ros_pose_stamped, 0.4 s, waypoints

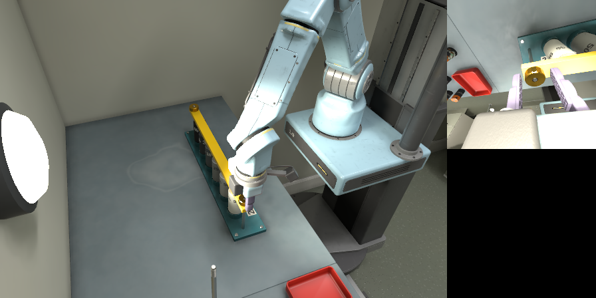R 477 245 130, 0 0 -100, 1 -100 0, 43. Camera 710 698 736, -27 -71 -65, -94 35 0
pose: {position: {x: 0.4766, y: 0.2449, z: 0.1298}, orientation: {x: -1.000, y: -0.004, z: 0.000, w: 0.002}}
gripper: {position: 0.0435}

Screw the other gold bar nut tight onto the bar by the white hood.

pose: {position: {x: 0.4594, y: 0.2372, z: 0.1295}, orientation: {x: -0.897, y: -0.443, z: -0.003, w: 0.001}}
